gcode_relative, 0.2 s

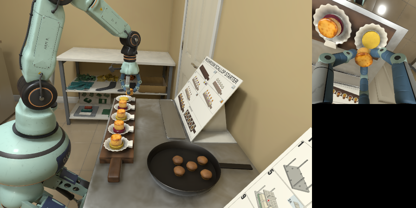R 296 225 92, 0 0 -100, 10 100 0, 33, tips 0 -25 146, 22 11 146, -21 13 146. Base. Camera 385 -740 466, 5 91 -42, 100 -2 7

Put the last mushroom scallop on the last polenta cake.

G91 G1 X0.6 Y-0.3 Z-0.1 A0.3 B0.0 C0.0 S18.9
